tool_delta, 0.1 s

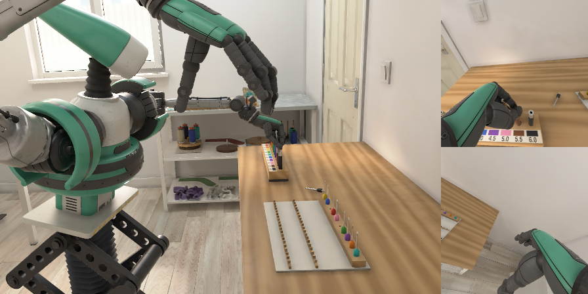R -1 88 507, 0 100 0, 97 0 -23, 96, tips 15 -12 123, 21 106 124, 4 106 125, -13 107 122, -28 104 102. L 192 407 1368, 20 87 -45, -95 5 -31, 0, tips 24 -47 120, 17 -51 124, 7 -45 63, -10 -43 56, -22 -41 51. Base. Camera 522, -1 28 96, 100 5 0

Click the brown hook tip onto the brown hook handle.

R500500500 L498500499500500500500t491505504i499494502m500501511r500503510l501502509 B500500500
